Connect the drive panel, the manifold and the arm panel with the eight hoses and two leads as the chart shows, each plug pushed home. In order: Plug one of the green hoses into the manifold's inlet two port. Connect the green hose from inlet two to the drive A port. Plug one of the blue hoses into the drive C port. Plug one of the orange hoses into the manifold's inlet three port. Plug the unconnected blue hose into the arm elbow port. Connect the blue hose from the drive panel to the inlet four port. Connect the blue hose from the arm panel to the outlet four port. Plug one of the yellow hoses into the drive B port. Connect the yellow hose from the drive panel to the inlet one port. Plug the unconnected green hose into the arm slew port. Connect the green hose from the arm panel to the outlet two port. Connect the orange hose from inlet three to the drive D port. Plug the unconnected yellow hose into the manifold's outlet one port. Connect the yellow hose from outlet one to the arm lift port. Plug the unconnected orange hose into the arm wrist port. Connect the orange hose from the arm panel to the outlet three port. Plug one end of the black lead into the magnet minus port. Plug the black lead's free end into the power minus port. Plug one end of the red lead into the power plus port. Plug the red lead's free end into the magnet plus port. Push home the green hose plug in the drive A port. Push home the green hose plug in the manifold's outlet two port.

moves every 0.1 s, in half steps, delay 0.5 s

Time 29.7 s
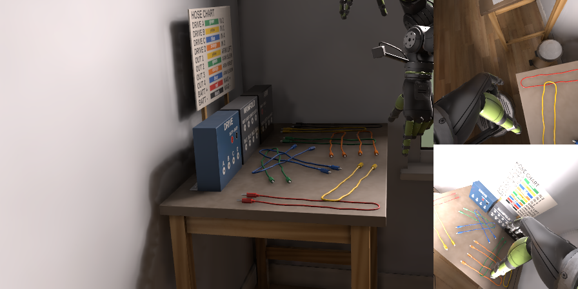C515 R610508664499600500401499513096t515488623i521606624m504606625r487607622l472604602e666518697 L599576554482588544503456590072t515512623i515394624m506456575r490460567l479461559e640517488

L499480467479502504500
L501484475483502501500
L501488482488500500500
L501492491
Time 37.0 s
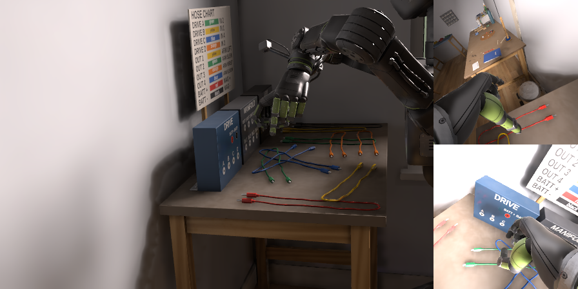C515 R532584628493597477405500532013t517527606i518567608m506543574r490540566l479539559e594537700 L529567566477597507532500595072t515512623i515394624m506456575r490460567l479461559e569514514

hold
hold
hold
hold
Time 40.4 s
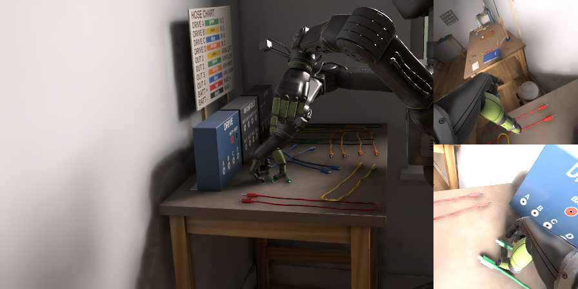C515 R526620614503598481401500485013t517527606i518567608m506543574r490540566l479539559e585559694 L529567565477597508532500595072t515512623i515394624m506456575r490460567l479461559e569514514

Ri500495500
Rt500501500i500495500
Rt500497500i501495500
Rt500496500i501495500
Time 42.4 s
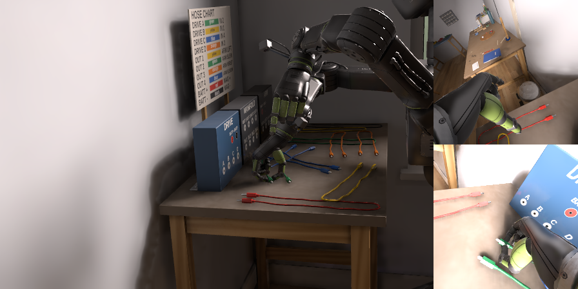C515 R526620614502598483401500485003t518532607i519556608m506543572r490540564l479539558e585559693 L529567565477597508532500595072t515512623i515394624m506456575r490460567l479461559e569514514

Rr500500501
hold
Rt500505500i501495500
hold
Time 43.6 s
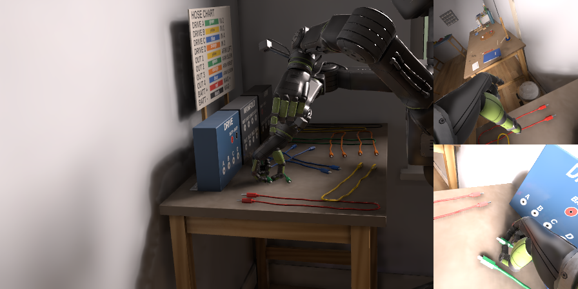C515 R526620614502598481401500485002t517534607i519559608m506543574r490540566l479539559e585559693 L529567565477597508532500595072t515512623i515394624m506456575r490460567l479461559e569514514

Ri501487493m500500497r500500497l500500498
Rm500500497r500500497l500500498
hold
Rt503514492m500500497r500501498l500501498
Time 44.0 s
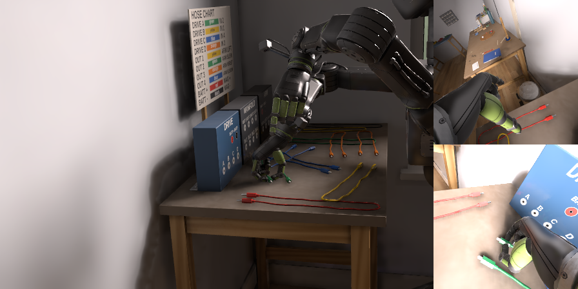C515 R526620614503598481401500485000t518535605i519557607m506544571r490540563l479539556e585559693 L529567565477597508532500595072t515512623i515394624m506456575r490460567l479461559e569514514

hold
R502496501
R502492501i503487492m500501498r499501499l500501499
R502486501
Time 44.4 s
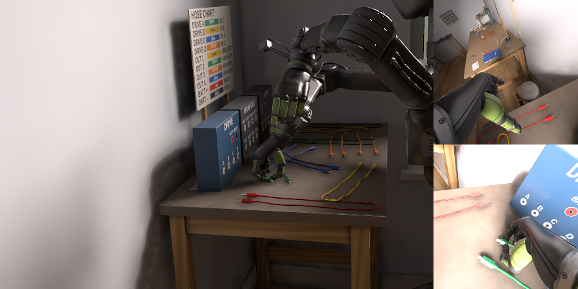C515 R526620614503598481401500485000t517536605i518557608m506544567r490540559l479540554e585559693 L529567565477597508532500595072t515512623i515394624m506456575r490460567l479461559e569514514

R503476506500504500500
R505464512500510500500r500501499
R508460526500524500500
R511460537501536498500
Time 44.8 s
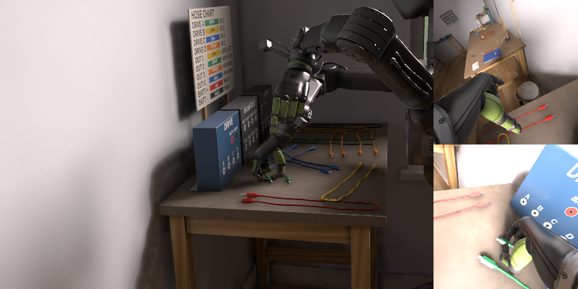C515 R526620614503598481401500485000t517536605i518557608m506544564r491541558l479541552e585559693 L529567565477597508532500595072t515512623i515394624m506456575r490460567l479461559e569514514

R514470548501548498500
R515480553501554498500e508476507
R516490556501556498500e505480503
R515496558502556497500
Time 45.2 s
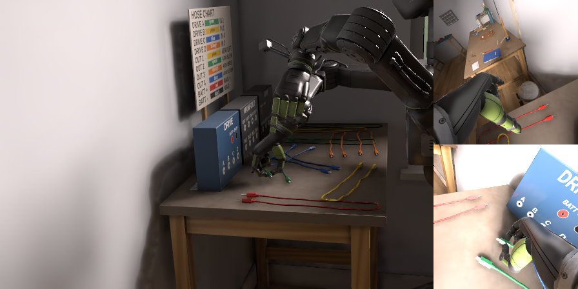C515 R527615615502598481401500489000t517536605i518557608m506545563r490542557l478542551e586557694 L529567565477597508532500595072t515512623i515394624m506456575r490460567l479461559e569514514

R515500558502556497500
R516498556502556497500
R516498556501556498500
R516498556501556498500
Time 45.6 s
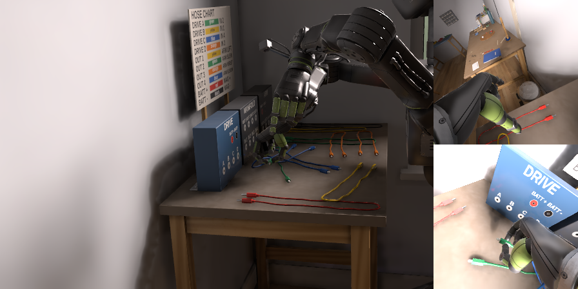C515 R529609624497598481403501522000t517536605i518557608m506545563r490542556l478542551e588551697 L529567565477597508532500595072t515512623i515394624m506456575r490460567l479461559e569514514

R516500556502558497500
R514500555502556497500t502515492i503485491r500501499
R515500553499556497500
R516498556499556497500e504476498
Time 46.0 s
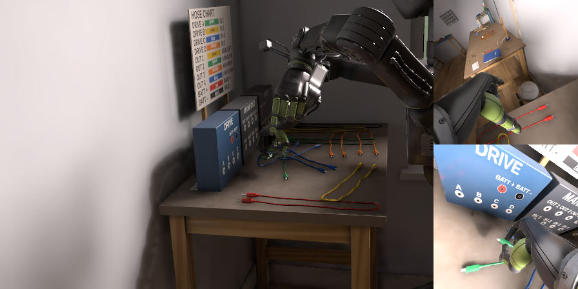C515 R532609637491598485421502561000t517536605i518557608m506545563r490542556l478542551e589549697 L529567565477597508532500595072t515512623i515394624m506456575r490460567l479461559e569514514

R516498556501556498500e505454491
R514496555501556498500e504456489
R514498555499556497500e506468494
R512498554498554499500e506470494
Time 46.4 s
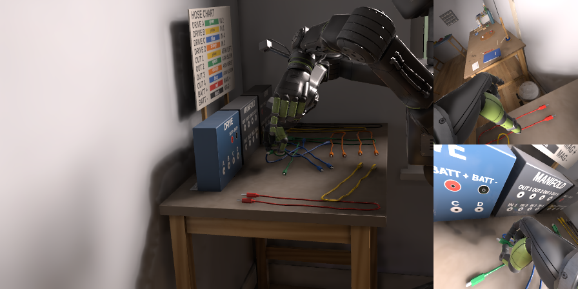C515 R534609649487599490453503588000t517536605i519557608m506545563r490542556l478542551e589550697 L529567565477597508532500595072t515512623i515394624m506456575r490460567l479461559e569514514

R509498547498548499500e504482498
R505498538498538499500e502498501
R503500527501524498500
R500498516501512498500
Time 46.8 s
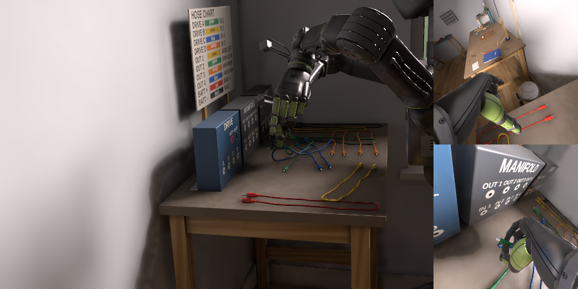C515 R537609661485599495494504600000t517536606i519557608m506545563r490543556l478542551e590543696 L529567565477597508532500595072t515512623i515394624m506456575r490460567l479461559e569514514

R500498504500504500500
hold
hold
hold
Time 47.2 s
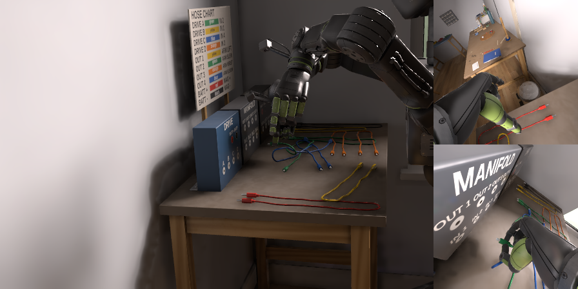C515 R539609671485599499529506595000t517536606i519557608m506545563r490543556l478542551e591539696 L529567565477597508532500595072t515512623i515394624m506456575r490460567l479461559e569514514

hold
R487498506
R472498512501502503500
R461498514
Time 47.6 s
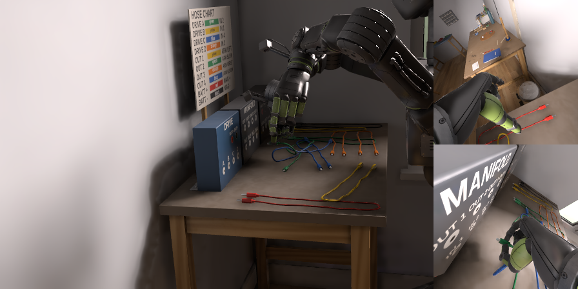C515 R538609673485599500535505594000t517536606i519557608m506545563r490543556l478542551e591540696 L529567565477597508532500595072t515512623i515394624m506456575r490460567l479461559e569514514

R459498515
R463498515
R470498512
R479498508
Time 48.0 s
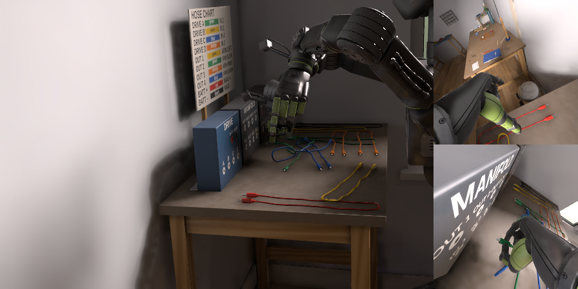C515 R536609674485599500535505594000t517536606i519557608m506545563r490543556l478542551e590540696 L529567565477597508532500595072t515512623i515394624m506456575r490460567l479461559e569514514

R487498506
R491498504
R492498505
R494498503
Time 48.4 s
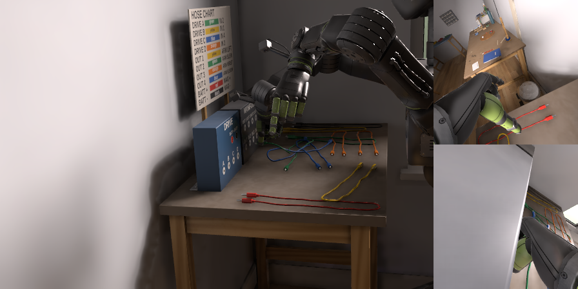C515 R527609677484599500536505593000t517536606i519557608m506545563r490543556l478542551e588542692 L529567565477597508532500595072t515512623i515394624m506456575r490460567l479461559e569514514

R495498504
hold
hold
hold
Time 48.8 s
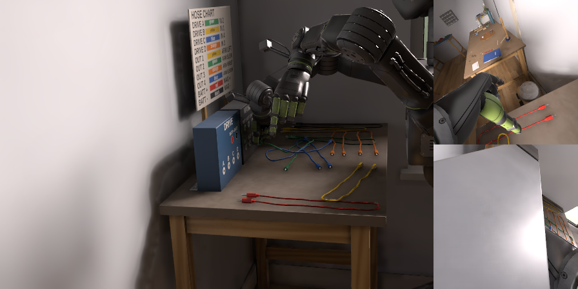C515 R524609678484599500535505593000t517536606i519557608m506545563r490543556l478542551e586543690 L529567565477597508532500595072t515512623i515394624m506456575r490460567l479461559e569514514

R495498504
R494496503
R492496505
R492498505
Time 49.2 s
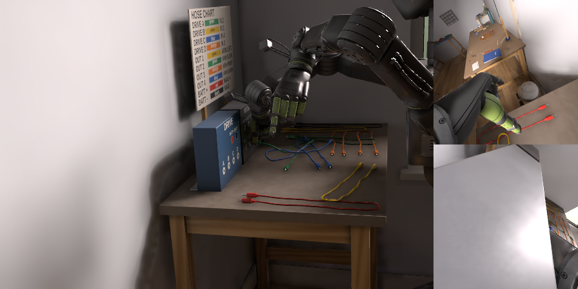C515 R523609678484599500535505593000t517536606i519557608m506545563r490543556l478542551e586544690 L529567565477597508532500595072t515512623i515394624m506456575r490460567l479461559e569514514

R491498504
R490498506
hold
hold
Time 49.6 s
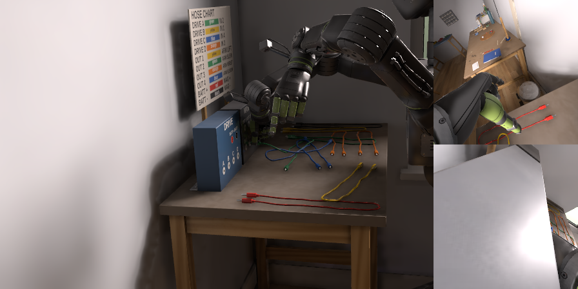C515 R523609678484599500536505593000t516536606i519557608m506545563r490543556l478542551e586544689 L529567565477597508532500595072t515512623i515394624m506456575r490460567l479461559e569514514

R496498502
hold
hold
hold
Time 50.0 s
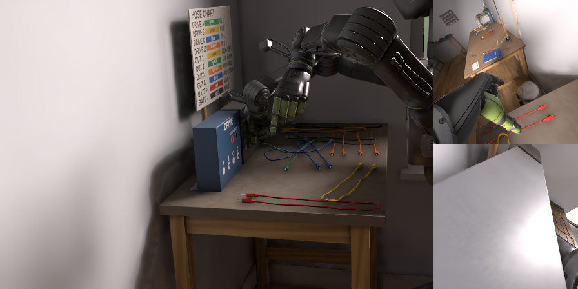C515 R522609679484599500535505593000t516536606i519557608m506545563r490543556l478542551e585544689 L530567565477597508532500595072t515512623i515394624m506456575r490460567l479461559e569514514

hold
hold
R494498503
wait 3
R502500501
R507500500
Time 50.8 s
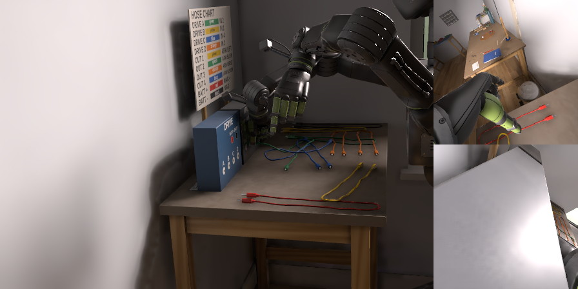C515 R522609679484599500535505593000t516536606i519557608m506545563r490543556l478542551e585544689 L530567565477597508532500595072t515512623i515394624m506456575r490460567l479461559e569514514

R505498499500502500500
hold
hold
R504498500
hold
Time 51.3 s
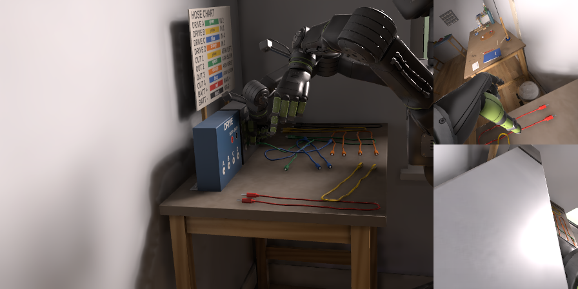C515 R522609679484599501535505593000t516536606i519557608m506545563r490543556l478542551e585544689 L530567565477597508532500595072t515512623i515394624m506456575r490460567l479461559e569514514

Rt502508496i501492495
R502498501501500503500t499500500i500499500
Rt500498500i500502500
R502500501501500503500t500496500i500504500
R502498501t500494500i499507499m500499503r500499502l500499501
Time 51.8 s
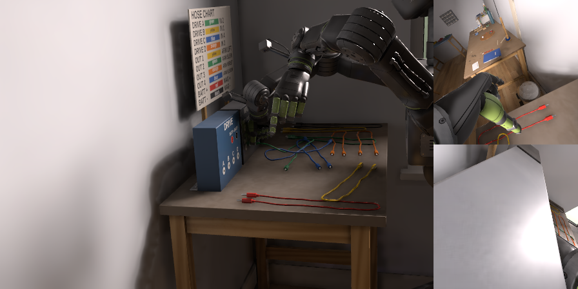C515 R522609678484599501536505593000t517536606i519557608m506545563r490543556l478542551e585544689 L529567565477597508532500595072t515512623i515394624m506456575r490460567l479461559e569514514

R502496501499500497500t501494500i499507499m500499506r500497503l501497503
R502490501t500498501i499503500m500500507r500498506l500498505
R505484499m500500506r500499504
R516478496499498502500t500502500m500500506l500500503
R536472491500496504500r500500502
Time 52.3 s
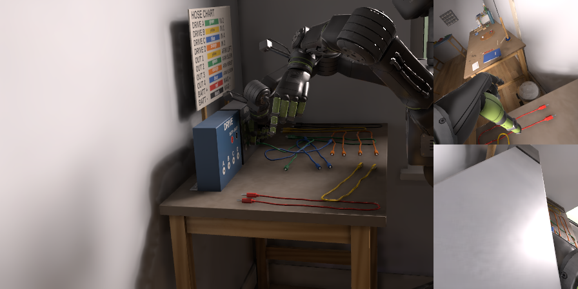C515 R522609678483598501536505593003t517533606i519559608m506545563r490543556l478542551e586544689 L529567565477597508532500595072t515512623i515394624m506456575r490460567l479461559e569514514

R555470486503496506500l501500502
R568472480504494509500r500500502
R561480480502494508500r500500502l500500502
R540486487r500500502l500500502
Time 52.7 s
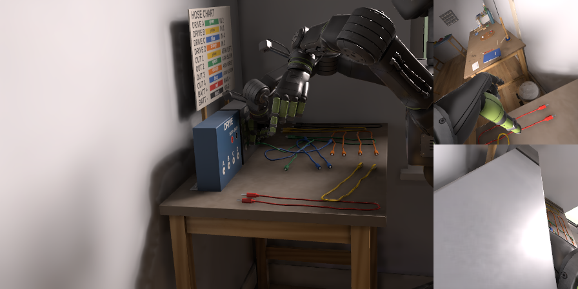C515 R522608678484599501536505593010t517529607i518565608m506544570r490540561l478539555e586543689 L529567565477597508532500595072t515512623i515394624m506456575r490460567l479461559e569514514

R522492494r500500502
R508496498500500500500
hold
hold
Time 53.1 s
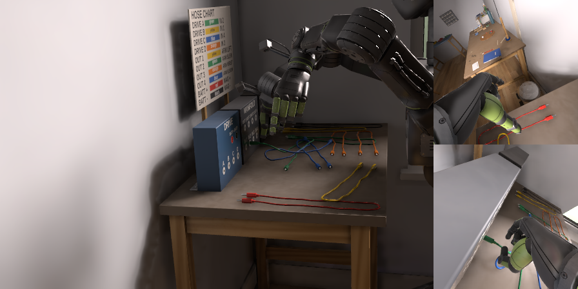C515 R532602675479598502532505594009t517530606i518564608m506543574r490541563l479539558e591537696 L529567565477597508532500595072t515512623i515394624m506456575r490460567l479461559e569514514

hold
hold
R512496514500506500500e509482501 L505506512500492500500t500489501i500511501
R523492532500514500500e519470507 L507516527500482500500
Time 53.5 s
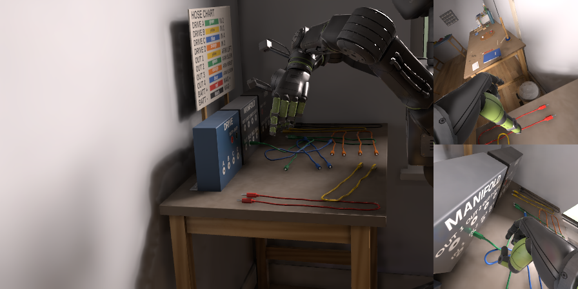C515 R538601673477597502531505595009t517530606i518564608m506544574r490540565l478539560e594535698 L529567565477597508532500595072t515512623i515394624m506456575r490460567l479461559e569514514

R536486556503524499500e530476524 L509530547498468499500t500487501i500513500e481472579
R550482576503532499500e539486540 L511540564499456497500t500490497i499513489e476470607
R559480588501536498500 L512546574499450497500t500489490i500514484e469490616
R562478592503540499500 L514550578501448498500t501487483i501511484
R563478590503540499500 L514552575501446498500i502510492
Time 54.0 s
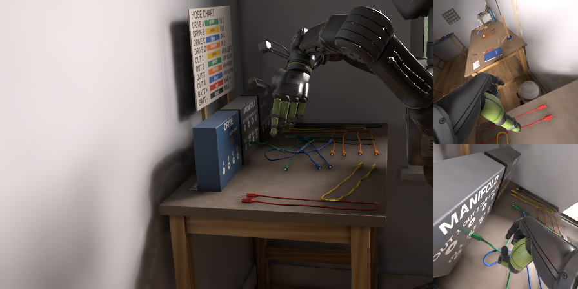C515 R539600675477597503534505594009t517530606i518564608m506544574r490541566l478539560e594534698 L530568567477597507528500596063t515506624i515401625m506456575r490460567l479461559e568514516

R561478589504540498500 L515550574501446498500t501489491i502511498
R561478589504540498500 L512550574501446498500t501489497i501505500
R561478589504540498500 L512550574501446498500t501490499i501505500
R558478587504540498500e552502531 L512552574503446499500t499500499i500503499m500500499r500500499
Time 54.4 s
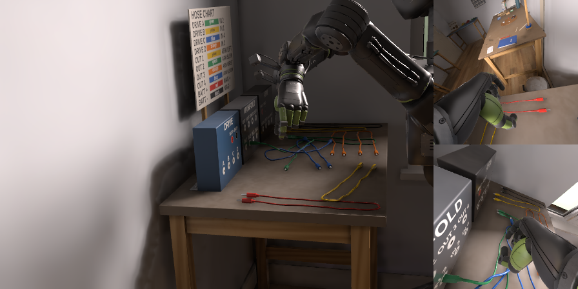C515 R550597692479597509556504583009t517530606i518564608m506544574r490541566l478539560e603530706 L532578581477597498495501600038t515491619i515420612m506456575r490460567l479461559e562509536

R554480578502536497500e544502524 L512552574503448499500t500497498i501508497m500500497r500500497l500499498
R543484558501528498500e534502518 L510548569504450498500t500501500i500501500m500501500r500500499l500499500
R527488537503518499500 L509544563504452498500t501498500m500500501r500500501l500500501
R511492516503508499500 L508534546503464499500t500499500i500501500r500500501
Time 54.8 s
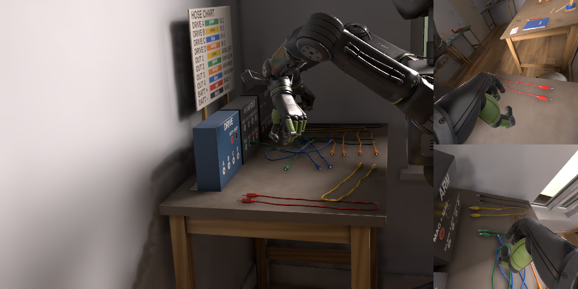C515 R563592712484597517578502563009t517530606i518564608m506544574r490541566l478539560e616530716 L534589597481598489455501589020t517478607i517430608m506456575r490460567l479461559e556516559

L504522528502476501500t500493498i501508497m500500498r500500498l500500498
L502508513t500498500i500502500m501500500r500500499l501500500
R502496497 Lt500500501i499497502m500500501r500500501l500500501
Li499494502
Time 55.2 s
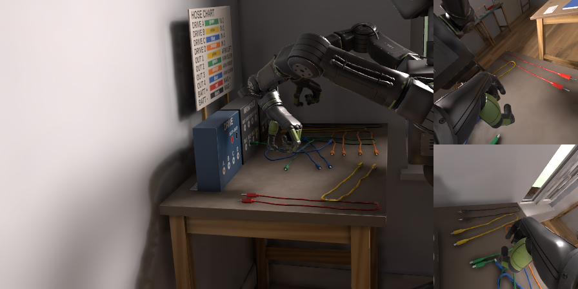C515 R574589728489597521591501542009t517530606i518564608m506544574r490541566l478539560e626531722 L537600614488598484424501565015t517475606i518435607m506457573r490460565l479461558e552528575

L500498496502500501500r500500501
Li500499500
L501498498
hold
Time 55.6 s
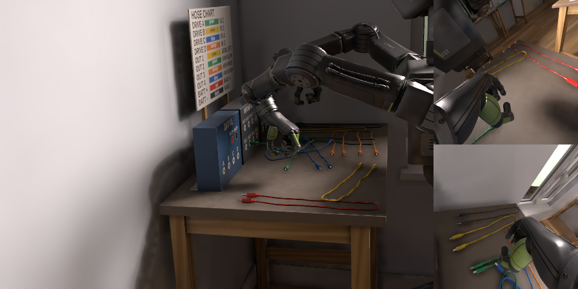C515 R574589730490597522591500541009t517530606i518564608m506544574r490541566l478539560e627531722 L537605620490598483415501553009t517471605i518438606m507457573r490460565l479461559e551535581

hold
R500498496
hold
hold
